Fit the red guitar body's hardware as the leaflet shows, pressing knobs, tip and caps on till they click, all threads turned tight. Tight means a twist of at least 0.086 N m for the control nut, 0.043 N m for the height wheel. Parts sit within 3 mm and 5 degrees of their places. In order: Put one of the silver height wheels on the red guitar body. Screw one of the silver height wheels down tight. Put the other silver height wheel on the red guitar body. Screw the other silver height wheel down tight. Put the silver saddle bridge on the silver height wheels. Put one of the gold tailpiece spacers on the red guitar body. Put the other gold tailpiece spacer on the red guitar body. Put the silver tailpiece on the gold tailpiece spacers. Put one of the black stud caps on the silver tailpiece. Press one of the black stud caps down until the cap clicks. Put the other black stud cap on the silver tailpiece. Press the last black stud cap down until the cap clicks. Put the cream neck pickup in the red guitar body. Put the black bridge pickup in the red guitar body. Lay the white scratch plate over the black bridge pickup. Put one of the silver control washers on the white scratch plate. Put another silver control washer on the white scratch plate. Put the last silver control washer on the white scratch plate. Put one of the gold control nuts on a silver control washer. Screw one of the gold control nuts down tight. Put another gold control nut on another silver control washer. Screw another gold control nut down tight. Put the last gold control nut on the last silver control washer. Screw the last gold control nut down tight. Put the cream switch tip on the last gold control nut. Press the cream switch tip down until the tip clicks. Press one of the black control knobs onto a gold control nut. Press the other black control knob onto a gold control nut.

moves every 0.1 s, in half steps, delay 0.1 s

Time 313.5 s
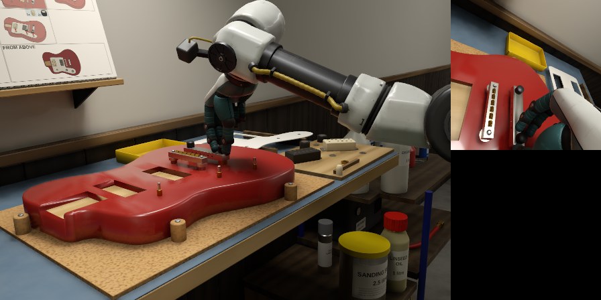C514 R500539435499600500460499592016t515531624i524562626m505562625r490543556l478542551e573520371

R500478496500500498500i500504500r500499501l500500501
R500478496t500499500i500501499r500498504l501498503
R500484498i500499499m501501500r500499503l501497504
Rm501501501r500499506l500499503
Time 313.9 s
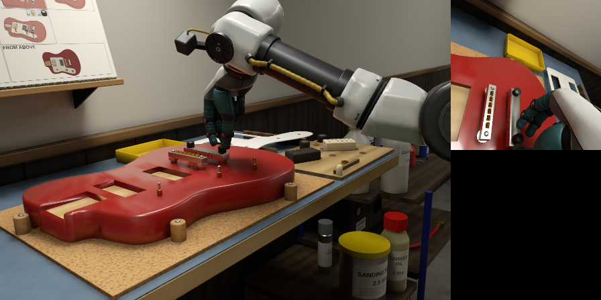C514 R500536434500600500460500592018t515531624i524564625m505562624r490541559l479540554e571519371

R502496498l500499502
Rl500500502
Rr500500502
Rt500504500i500495500m500495500r500499503l501500504
hold
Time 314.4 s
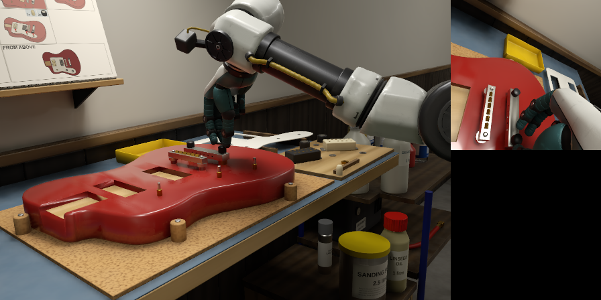C514 R500536435500600500460500592018t515531624i524563625m506563625r490541564l478540557e571519371

Rt500504500i500495500m500494500
Rt500504500i500495500m500494500
Rt500504500i500495500m500494500
Rt500504500i499495500m500494500
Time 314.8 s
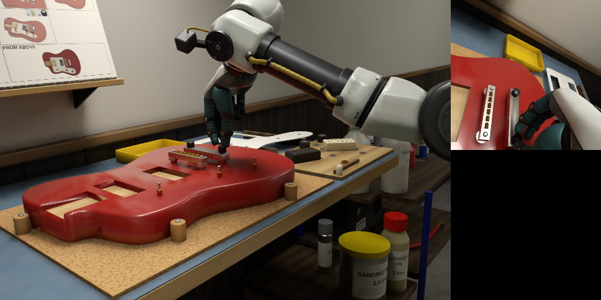C514 R500536435500600500460500592005t515536624i524556625m506555626r490540566l479539560e571519371

Rt500504500i499495500
Rt500504500
R500498496t500504500
R500502496t500502499i500498499m500498499
